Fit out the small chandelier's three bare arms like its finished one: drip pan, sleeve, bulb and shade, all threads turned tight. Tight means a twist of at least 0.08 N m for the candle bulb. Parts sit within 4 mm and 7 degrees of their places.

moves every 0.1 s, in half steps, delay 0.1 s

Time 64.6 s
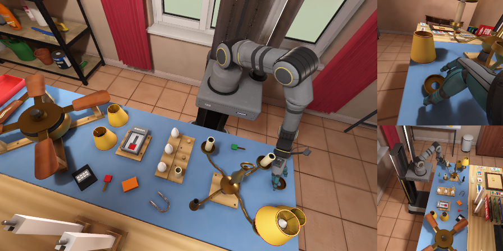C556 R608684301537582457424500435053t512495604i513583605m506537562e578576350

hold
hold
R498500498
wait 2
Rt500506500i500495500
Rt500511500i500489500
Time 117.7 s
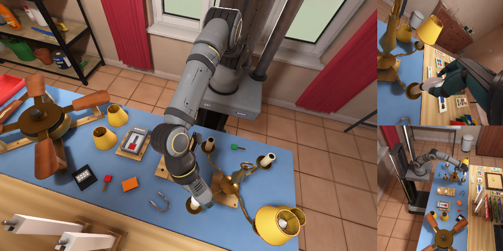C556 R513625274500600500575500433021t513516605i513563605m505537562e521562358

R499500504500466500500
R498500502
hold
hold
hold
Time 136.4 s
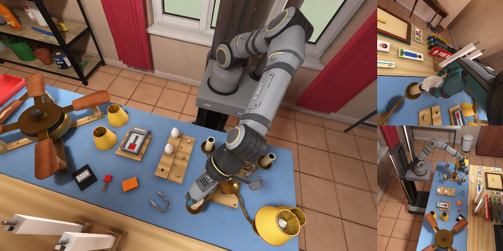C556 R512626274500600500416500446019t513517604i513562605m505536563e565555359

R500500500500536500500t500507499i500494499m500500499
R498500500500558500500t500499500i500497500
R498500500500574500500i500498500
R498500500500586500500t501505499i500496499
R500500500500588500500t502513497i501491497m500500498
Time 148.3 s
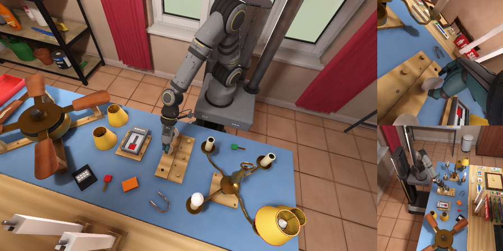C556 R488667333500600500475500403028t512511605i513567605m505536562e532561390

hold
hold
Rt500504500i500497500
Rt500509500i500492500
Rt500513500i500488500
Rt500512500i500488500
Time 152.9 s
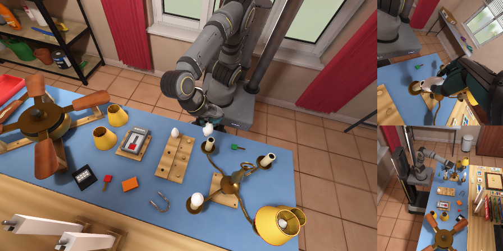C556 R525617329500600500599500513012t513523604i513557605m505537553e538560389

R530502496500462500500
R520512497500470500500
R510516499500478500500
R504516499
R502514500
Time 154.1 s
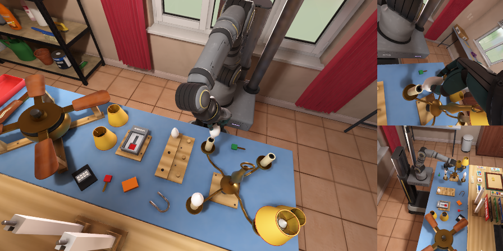C556 R529619328500600500594500534012t513523604i513557605m505537553e538560387

R496512501
R496514501
R498514500
R498514500
R500514498
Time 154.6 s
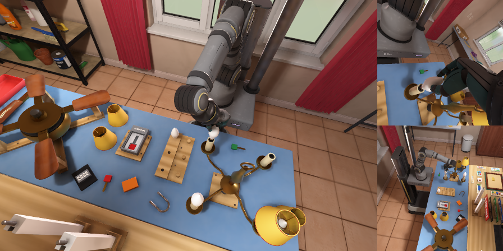C556 R529622329500600500594500534012t513523604i513557605m505537553e538560386

R500514498
R500512500
hold
R500500500
hold
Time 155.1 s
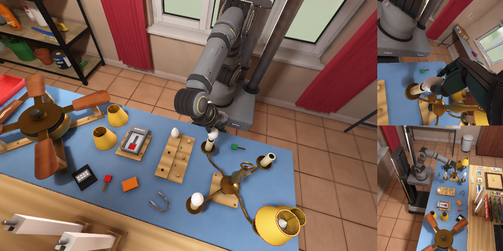C556 R528624329500600500594500534013t513522604i513556605m505537553e537560386

hold
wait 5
Re509500493
Re517500490
hold
Re521502487
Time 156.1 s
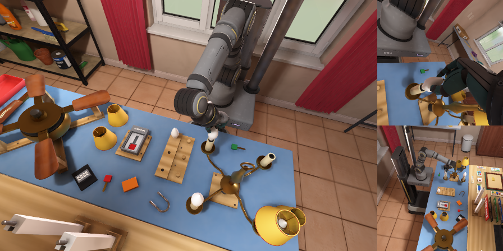C556 R529624329500600500594500534013t513522604i513556605m505537553e539560385

Re523502487
Re526502485
hold
Re524502485
Re528504482
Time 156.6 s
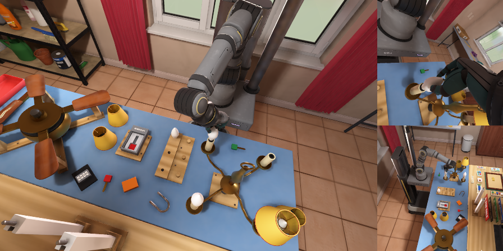C556 R528624329500600500594500534012t513522604i513556605m505537553e543561383

Re534506480
R500500498500508500500
R500500498502522500500
R500500500502552500500
R500500500500588500500
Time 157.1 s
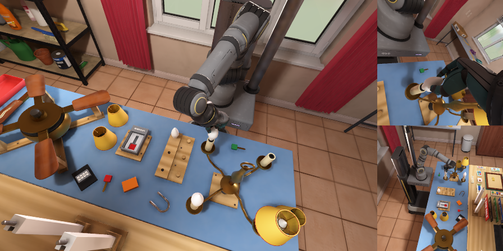C556 R529624329500600500597500523012t513522604i514556605m505537553e547561382

R500500500500616500500
R500500500500634498500
R500502498500640498500e449496666
R500500498500642498500
R500500498500642498500
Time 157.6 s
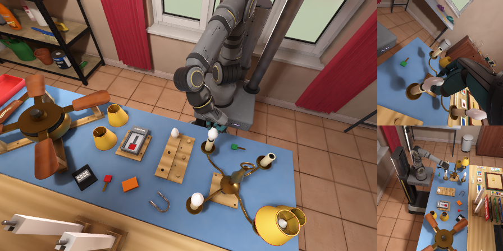C556 R529624329500600501580501440012t512522604i513556605m505537553e540558409

R500500498498644498500
R500500498498644500500t504512497i501491498
R500500498498644500500
R498500498498642500500
R498500498498642502500
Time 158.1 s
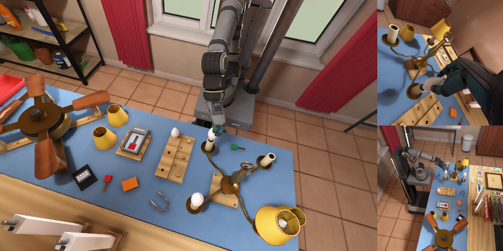C556 R529624329501600500494500400011t513524604i513557605m505537553e551562428

R498502496498642502500t503509498i501489497
R498504496500644502500
R498504496500644500500e579500427
R496504499500646500500
R496502499498646500500t500509498e523488398
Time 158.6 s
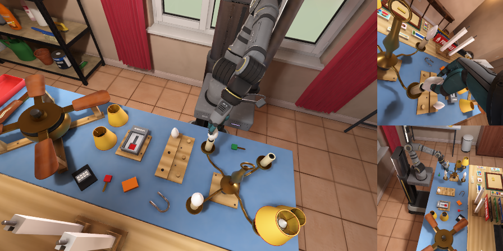C556 R529624328500600500414501450011t514524604i513557605m505537553e572563418

R496502499498646502500
R498504500500638502500e473484383
R498502500500628500500
R498500500500618500500e474500396
R498500502500608498500
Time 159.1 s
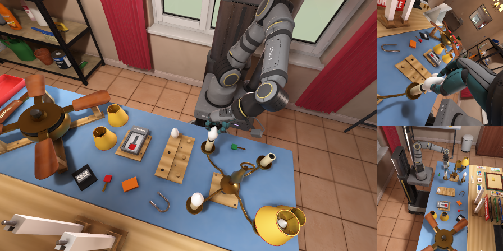C556 R528624328499600500408499539011t514523604i513557605m505537553e568561396

R498502502500596498500
R500504500500566498500
R500504500502536498500
hold
hold
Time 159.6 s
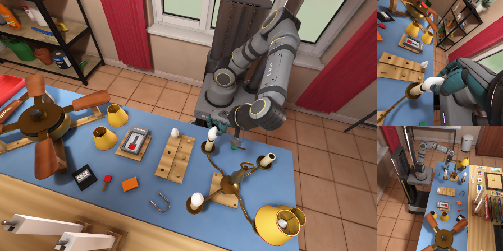C556 R528624328499600500434499575011t514523604i513556605m505537553e572565384

hold
hold
R500502502500488500500t500506499i501494499
R502502502500474500500t500501500i500499500
R500500502500444500500t500499500i500501500e463472559
R500502502500416498500t499498500i500502500e470472581
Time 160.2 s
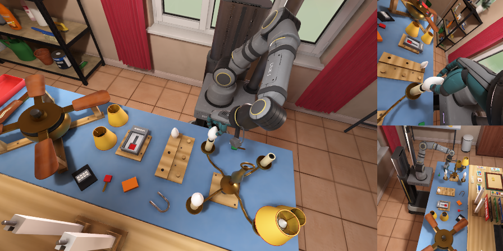C556 R528624328498600500426499567013t515522604i513557605m505537553e571564387

R500504500500392498500t499498500i500502500e495482600
R500504500502378498500t499497500i500502500
R500500500500368500500t499497500i500503500
R498498500500362500500
R498496500498358500500
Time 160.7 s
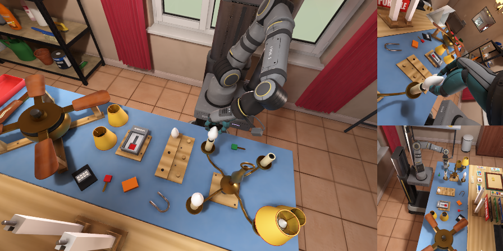C556 R529625329500600500400500501018t514519605i513561605m505537553e573562408

R498496498498356500500t500498500m500499503
R498498498498356500500t499498500m500499506
R498498498498356500500m500499507
R496498499498356502500
R496500499498356502500m500500504
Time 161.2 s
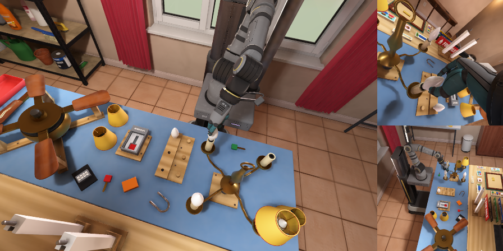C556 R529624329501600500445500417020t513516605i513562605m505536559e560563427

R496502497498356502500
R496502497498356500500
R496504497498356500500
R496504497498354500500m500500501
R496502497498362500500
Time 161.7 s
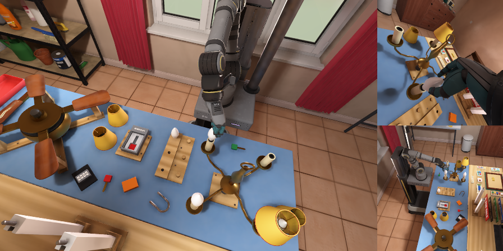C556 R529624329501600501540500408020t513516605i513562605m505536562e536561422

R498500496498376500500
R498500498498390500500
R498498500498398500500
R500496498498400500500e614506336
R500494498496400501500
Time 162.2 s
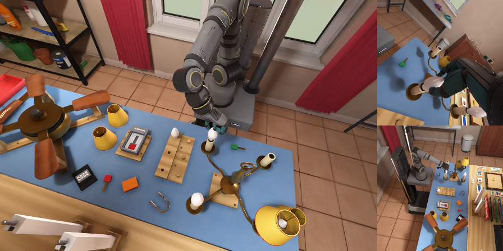C556 R528625329501600501594500467020t513516605i513562605m505536562e545558394

R500498498498404498500
R498504500502408498500
R500504500502424498500
R500502500
hold
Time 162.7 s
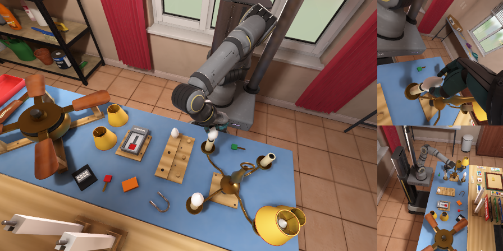C556 R529624328500600500596500528020t513516605i513562605m505536562e552563377

R498498500500492500500
hold
hold
R498500500500504500500t500503500i500498500
R498500500500510500500t500505500i500492500
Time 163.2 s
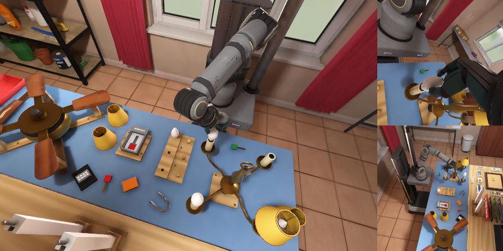C556 R529624328500600501594499534020t513517605i513561605m505536562e552563376

R498500500500522500500i500491500
R498500500500540500500t499505500i499496500
R498500500500574500500t500501500
R498500500500606500500t500505499i500495499m500500499
R498502500500628500500t502509498i502490497m500500497e409470669
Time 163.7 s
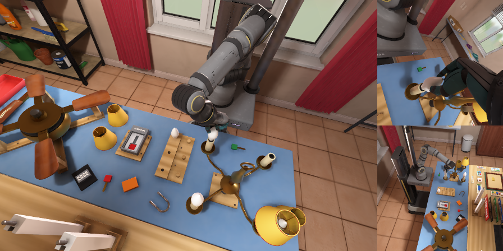C556 R529624328500600500600500507014t512520605i512557606m505536562e550560385

R498502500502638498500t502512497i502487496
R498500500500642498500m500500497
R498500500498644498500t503512497i502486496m500500497
R500498500496646501500i502487496
R500498500498646502500i502487497m500500497
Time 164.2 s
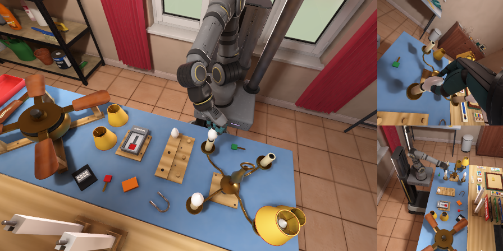C556 R528625328501600501564500423012t512522604i513556605m506536558e536560420

R500498500498646502500
R500500500498646502500
R500500500498646502500i502486496m500500498
R500502500498646500500
R498502500500648500500
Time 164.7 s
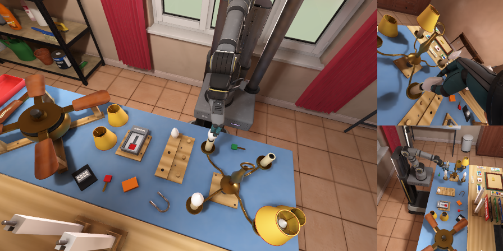C556 R529624329500600500469500405011t512524604i513557606m506536555e559563427

R498504500500648500500t503509498m500501498
R498504498502648502500
R500504500502648502500
R500504500502648502500
R500504500502646502500
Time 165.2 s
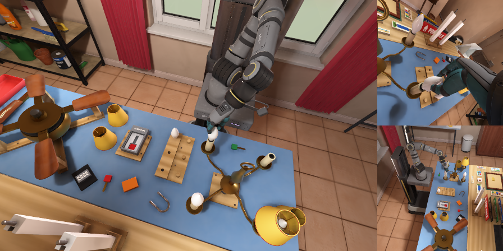C556 R529624329500600500403500476011t513523604i513556606m506537553e572562410

R500504500500628502500e411476389
R500500500500608500500e436488408
R500498500498592500500
R500500500500586498500
R500504498502574498500
